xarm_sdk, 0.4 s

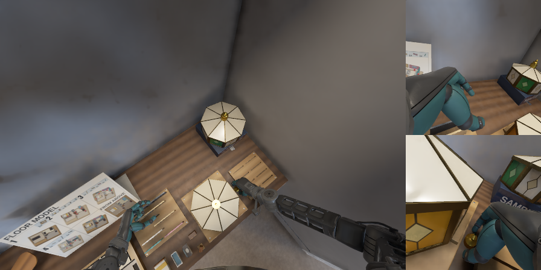R 248 -201 776, -6 18 -98, 86 52 5, 26, tips 15 18 125, 15 75 126, 6 44 74, -10 40 67. L 200 215 988, 27 -69 -67, -93 -36 0, 32, tips 15 -14 124, 15 -79 126, 6 -44 74, -10 -40 66. Base. Head -7 69. Camera 216 -7 1739, 36 -4 -93, -12 -99 0
right.set_servo_cartesian([247.7, -200.8, 776.4, 177.4, -10.8, 121.6])
right.set_gripper_position(232)
right.move_thumb(15.3, 18.3, 124.7)
right.move_index(15.3, 75.5, 125.7)
right.move_middle(6.1, 43.6, 74.4)
right.move_ring(-9.8, 40.3, 66.5)
left.set_servo_cartesian([199.7, 215.5, 987.8, 179.8, -48.1, -68.5])
left.set_gripper_position(286)
left.move_thumb(14.8, -14.2, 124.4)
left.move_index(15.1, -79.2, 125.7)
left.move_middle(6.3, -44.0, 74.5)
left.move_ring(-9.8, -40.0, 65.9)
base.move(0.0, 0.0, 0.0)
head.move(-6.8, 68.7)

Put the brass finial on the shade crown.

right.set_servo_cartesian([247.7, -200.8, 773.4, 177.3, -10.8, 122.1])
right.set_gripper_position(143)
right.move_thumb(15.1, 30.2, 124.7)
right.move_index(15.3, 62.5, 125.7)
right.move_middle(6.0, 42.9, 74.6)
right.move_ring(-9.8, 40.3, 66.9)
left.set_servo_cartesian([199.5, 215.7, 987.9, 179.8, -48.0, -68.5])
left.set_gripper_position(287)
left.move_thumb(14.9, -13.8, 124.4)
left.move_index(15.2, -79.4, 125.7)
left.move_middle(6.3, -44.0, 74.6)
left.move_ring(-9.9, -39.9, 65.5)
